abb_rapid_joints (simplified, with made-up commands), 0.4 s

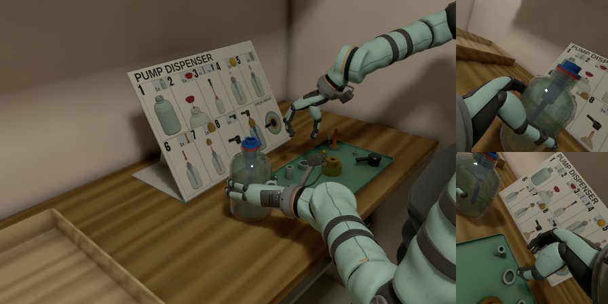R joints 53 56 -71 106 52 -59 72, 483 -163 113, 1 1 -100, 94 34 1, 39, tips 13 13 105, 20 65 105, 5 65 105. L joints 10 13 -46 89 100 58 -27, 479 59 79, 79 -57 -24, -58 -81 1, 81, tips 13 17 99, 18 -82 106, 4 -81 107. Torso joints 356. Base. Camera 44 629 513, 58 -68 -45, -76 -64 -2
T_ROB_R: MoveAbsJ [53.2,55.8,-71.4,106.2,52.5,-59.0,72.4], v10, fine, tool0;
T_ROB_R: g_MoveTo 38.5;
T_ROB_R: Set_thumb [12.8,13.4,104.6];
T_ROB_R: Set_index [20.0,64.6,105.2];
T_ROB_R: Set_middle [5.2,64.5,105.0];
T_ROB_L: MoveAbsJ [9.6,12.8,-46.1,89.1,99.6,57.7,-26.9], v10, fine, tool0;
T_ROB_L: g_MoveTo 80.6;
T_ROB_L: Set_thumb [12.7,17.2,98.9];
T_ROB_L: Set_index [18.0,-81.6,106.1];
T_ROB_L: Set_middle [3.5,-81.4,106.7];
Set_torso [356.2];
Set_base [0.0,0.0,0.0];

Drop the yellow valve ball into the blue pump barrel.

T_ROB_R: MoveAbsJ [46.3,61.6,-72.5,99.6,46.3,-45.0,66.7], v300, fine, tool0;
T_ROB_R: g_MoveTo 38.4;
T_ROB_R: Set_thumb [12.7,13.3,104.5];
T_ROB_R: Set_index [20.1,64.5,105.2];
T_ROB_R: Set_middle [5.2,65.1,105.1];
T_ROB_L: MoveAbsJ [9.7,12.7,-46.2,88.3,99.0,57.6,-26.0], v10, fine, tool0;
T_ROB_L: g_MoveTo 70.6;
T_ROB_L: Set_thumb [11.2,10.4,101.4];
T_ROB_L: Set_index [17.7,-69.8,107.5];
T_ROB_L: Set_middle [4.0,-74.6,106.6];
Set_torso [358.4];
Set_base [0.2,0.1,0.0];
